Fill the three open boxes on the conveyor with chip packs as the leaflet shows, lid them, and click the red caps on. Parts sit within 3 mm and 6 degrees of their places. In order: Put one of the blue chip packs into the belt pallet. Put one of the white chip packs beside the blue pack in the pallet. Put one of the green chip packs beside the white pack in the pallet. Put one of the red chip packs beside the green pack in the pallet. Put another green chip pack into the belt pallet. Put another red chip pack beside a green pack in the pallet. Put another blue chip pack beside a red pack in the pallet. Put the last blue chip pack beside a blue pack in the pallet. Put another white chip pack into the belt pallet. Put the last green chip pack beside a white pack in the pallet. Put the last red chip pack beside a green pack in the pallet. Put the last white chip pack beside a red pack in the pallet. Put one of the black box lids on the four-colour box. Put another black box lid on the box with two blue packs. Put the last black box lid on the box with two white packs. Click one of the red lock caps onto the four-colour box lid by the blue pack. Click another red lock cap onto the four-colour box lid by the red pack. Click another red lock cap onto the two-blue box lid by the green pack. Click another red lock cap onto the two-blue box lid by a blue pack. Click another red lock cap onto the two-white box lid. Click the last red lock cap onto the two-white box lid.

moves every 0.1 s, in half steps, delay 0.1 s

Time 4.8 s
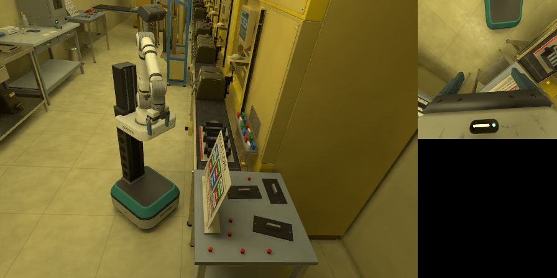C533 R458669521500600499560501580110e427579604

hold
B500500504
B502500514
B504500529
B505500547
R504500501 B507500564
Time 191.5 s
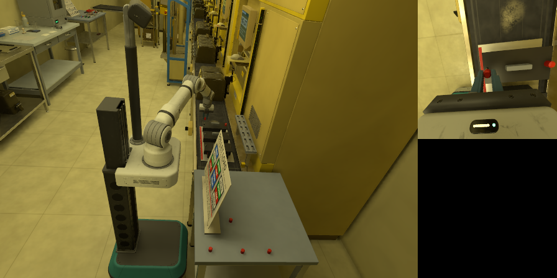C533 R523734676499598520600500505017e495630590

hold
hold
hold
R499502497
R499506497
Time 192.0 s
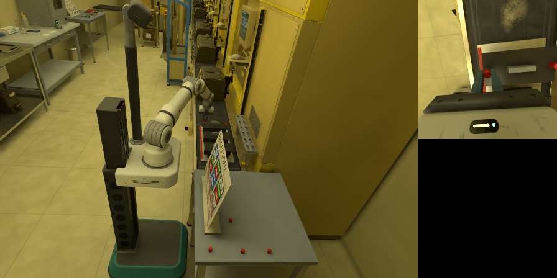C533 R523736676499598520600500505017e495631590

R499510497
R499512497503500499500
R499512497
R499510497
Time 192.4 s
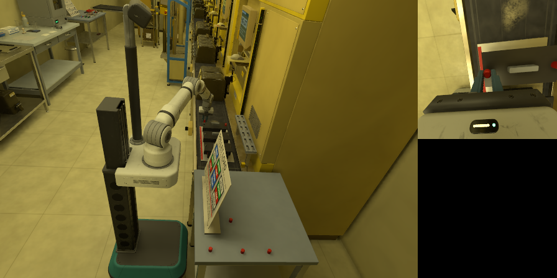C533 R522738676499598521600500505017e495631590

R500512500
R500512500
R500512500
R500512500
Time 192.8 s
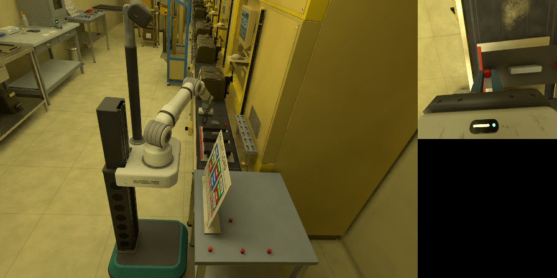C533 R522741676499598521600500505017e495632591

R500512500
R501512498
R501512498
R501512498
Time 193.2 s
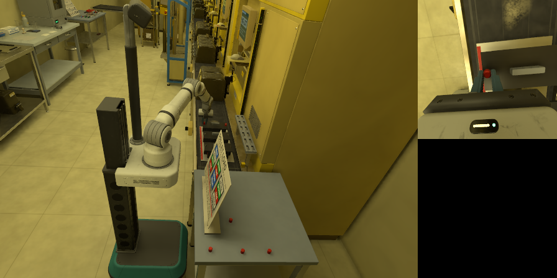C533 R522743676499598522600500505017e495634591

R501518498
R501522498
R500500500500500500500
hold
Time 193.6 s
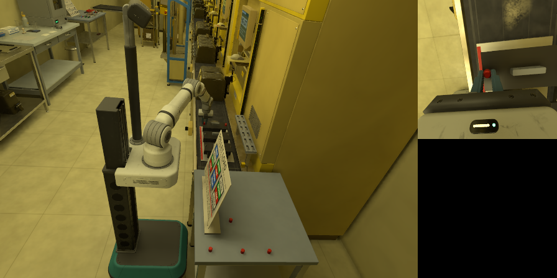C533 R522743676499597522600500505017e495634591

hold
hold
hold
hold
R501500498498500499521
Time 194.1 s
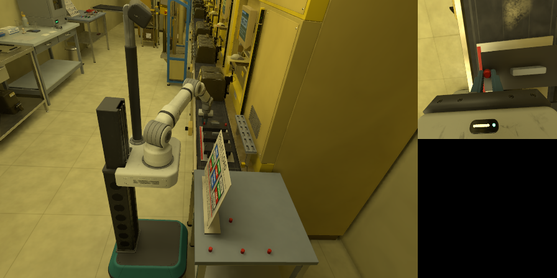C533 R522743676499598522600500505017e495634591

hold
hold
R500500500
hold
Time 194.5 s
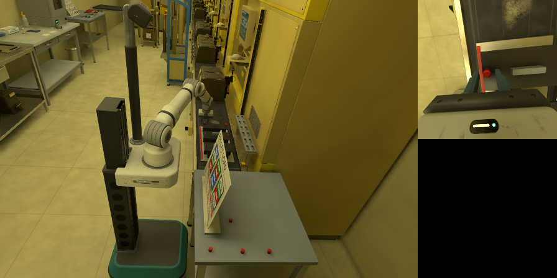C533 R522743676499598521600500505038e495634591

hold
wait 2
R500480500
R501456498
R502426490
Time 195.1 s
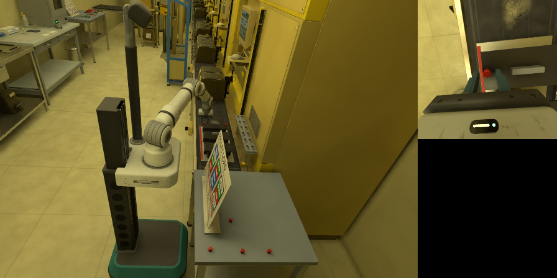C533 R523739676499598521600500505038e495631590

R504410478
R512410453
R519422428500500500500
R524436411502500501500
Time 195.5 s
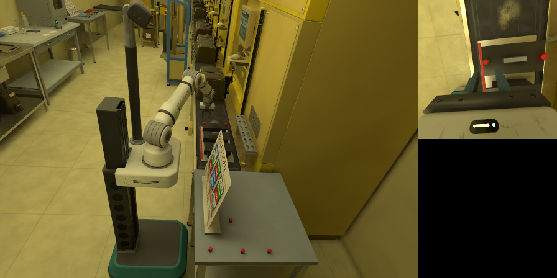C533 R525722667499598522600500505038e495614582

R527446403
R526452401
R528452401500500500500
R528452401
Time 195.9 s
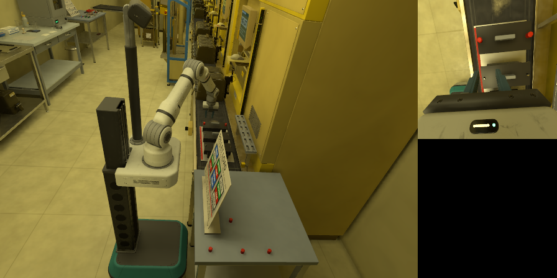C533 R530712647499597523600500505038e497596569

R528452401
R526452401
R526452401500502500500
R526452401
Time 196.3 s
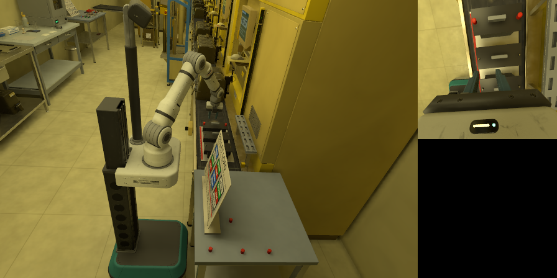C533 R536702626500597524600499504038e497584554

R528452401
R528452401500500500500
R528452401
R526452401
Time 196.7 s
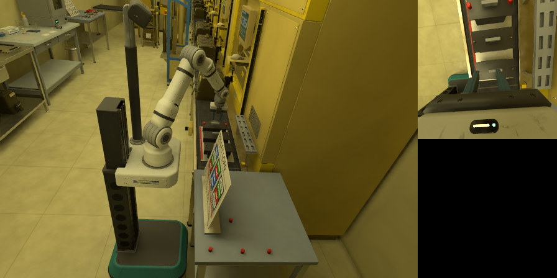C533 R542692606500597524600499504038e495574539

R526452401499500502500
R528452401502500501500
R528452401
R528452401
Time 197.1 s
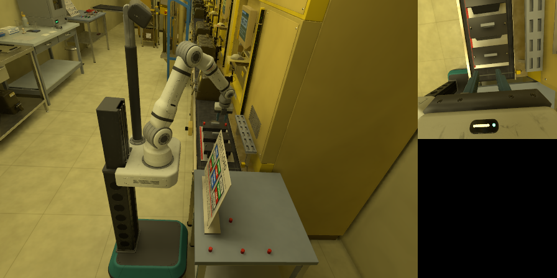C533 R547682585500597526600499504038e490568525

R527452403
R527452403500502500500
R528450401
R528450401
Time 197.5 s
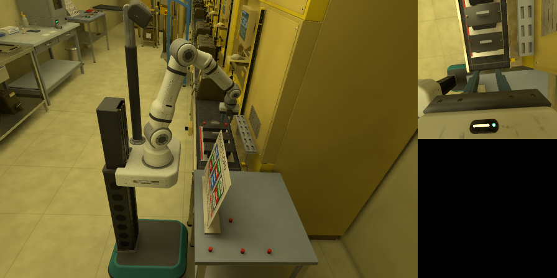C533 R552673568500596526600499503038e486565516

R528452401499500502500
R522456399502502501500
R514460396502504501500
R503466394502506501500
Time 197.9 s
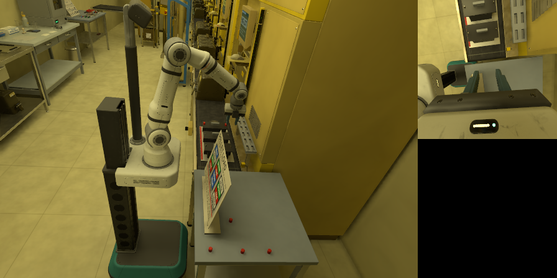C533 R557663544500596528600500501038e479562506

R493472392502508501500
R482480392504510500500
R470484394504512500500
R461492397504514500500
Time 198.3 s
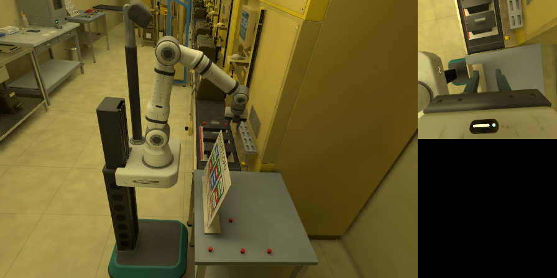C533 R554658522502595531600499495038e470560501

R455498399506514500500
R453500400506514500500
R453500400506516500500
R451500400507516498500
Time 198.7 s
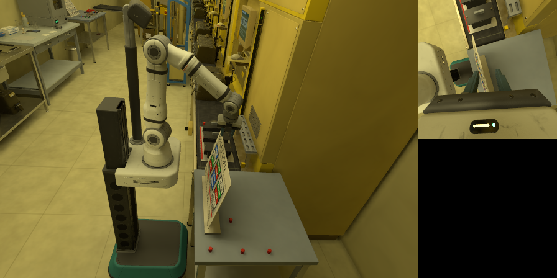C533 R544658502506593536599500484038e461560501

R451500400505516498500
R454500398504514500500
R454500398506514500500
R454502398506516500500
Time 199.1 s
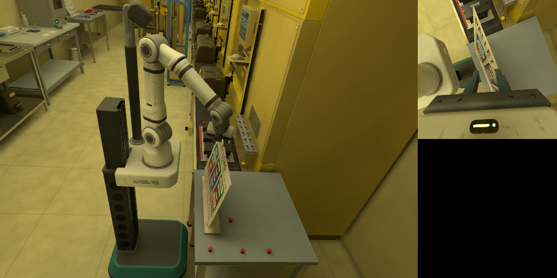C533 R535658484511591539597499475038e458560502

R454504397505516498500
R459512396504516500500
R465524396504516500500
R477542399502518501500
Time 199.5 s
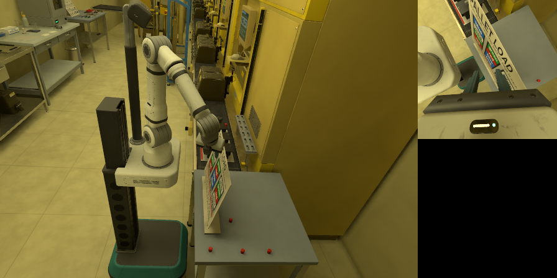C533 R526660460518589542593499463038e464560496

R486558402500518500500
R499574414500518500500
R511586423499518502500
R520594433497518503500
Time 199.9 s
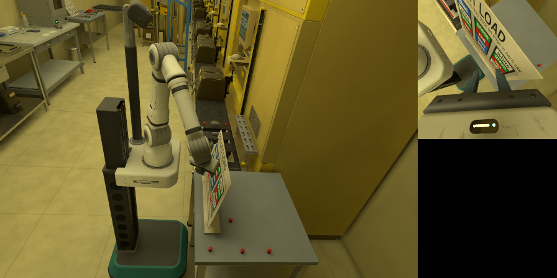C533 R524672444523588541588499453038e471562484

R524596438495516502500
R523598440495516502500
R526598439495516502500
R526600439497516503500
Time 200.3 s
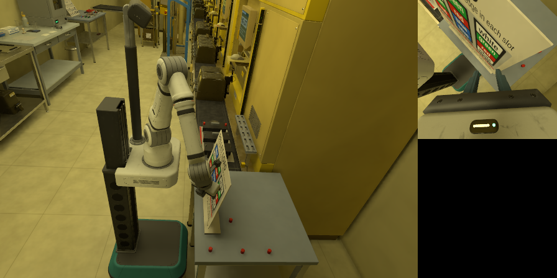C533 R529694430526590536581500442038e483571462

R525600441497516501500
R526600439497516501500
R526598439495516502500
R524598445495516502500
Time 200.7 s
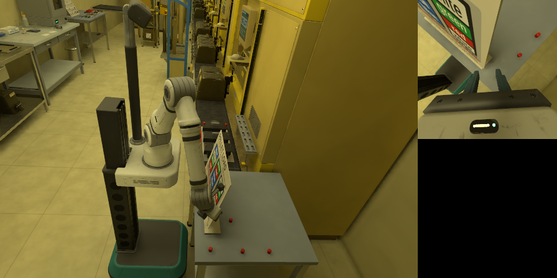C533 R534714418528591531575500433038e492583445

R521598452497514501500
R516598463497510501500
R511592476497506501500
R506572490
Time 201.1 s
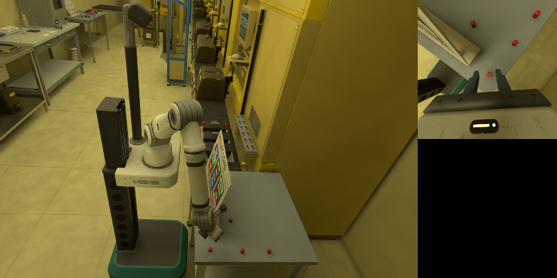C533 R537733411529591528570500428038e499598432

R502550494498502499500
R501526498
hold
R500500500
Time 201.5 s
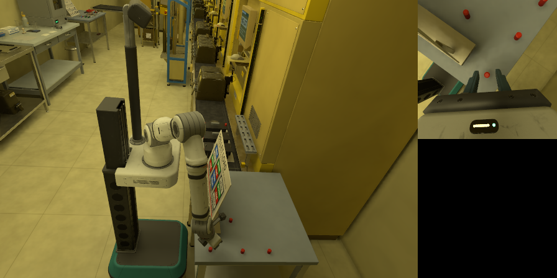C533 R538740410530591527569499428038e500603429

hold
R498502499
R496514499
R494528498502502501500
R493546497
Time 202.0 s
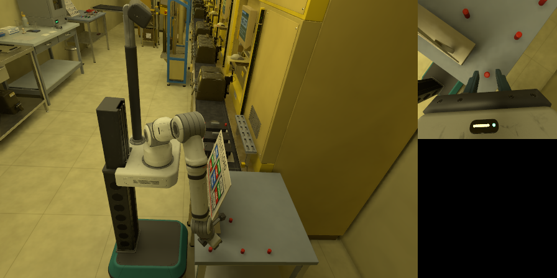C533 R537742410530591527569499428038e501605427

R493554497
R494548500
R498532499
R500516500
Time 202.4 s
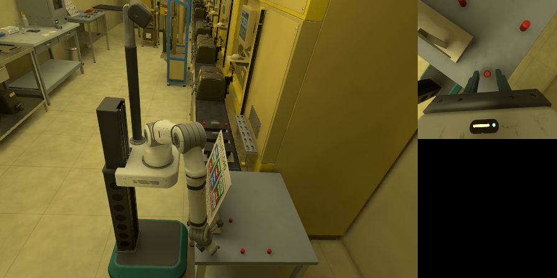C533 R536751409530591528568500427038e502611424

R500506500
hold
R500500500502500501471
hold
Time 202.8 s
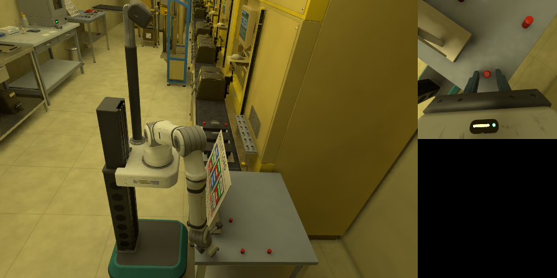C533 R536753409530591528568500427038e502613423

R500500500500500500500
hold
hold
hold
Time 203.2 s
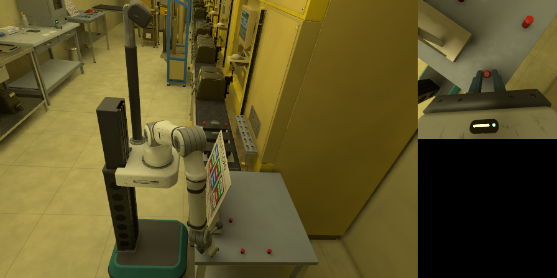C533 R536753409530591528568500427019e502613423

hold
hold
R500480500
R499456502
R498426506
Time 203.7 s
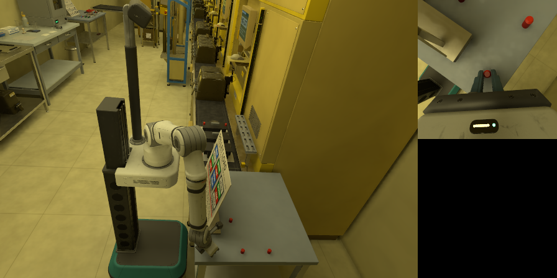C533 R536752409530591528568500427017e502612423

R495406513499500502500
R491394524
R486394537499500502500
R482398547499502502500
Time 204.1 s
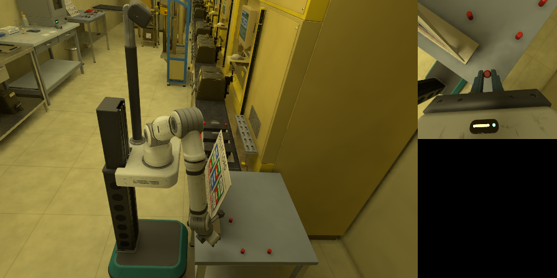C533 R535731413529592527568500427017e496592436

R479402554499502504500
R478402556499502504500
R478402558499502504500
R478404556
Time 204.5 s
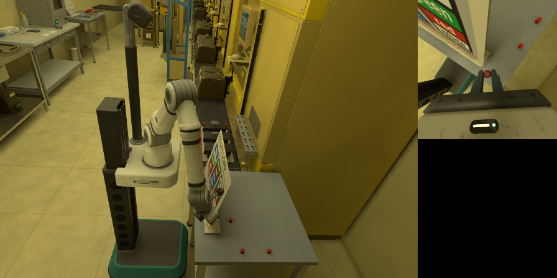C533 R530711424528593525567500426017e488576454

R478404556499500504500
R478404556499500504500
R480404557499502504500
R482406562
